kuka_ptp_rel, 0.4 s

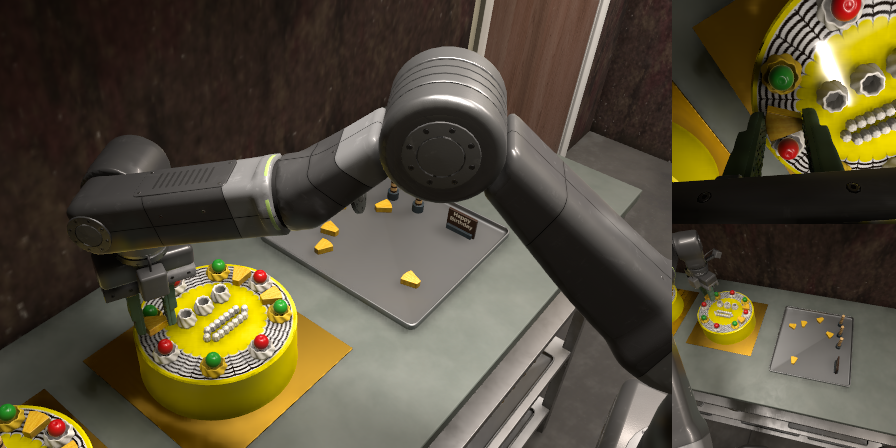R joints -21 60 47 0 73 52, 716 184 115, 0 0 -100, -52 -86 0, 28. Torso joints 438. Base. Camera 206 617 813, 38 -67 -64, -85 -52 3

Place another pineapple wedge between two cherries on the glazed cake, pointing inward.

PTP_REL {A1 -0.11, A2 1.10, A3 0.86, A4 -0.17, A5 -2.08, A6 0.16}
GRIP(28.0)
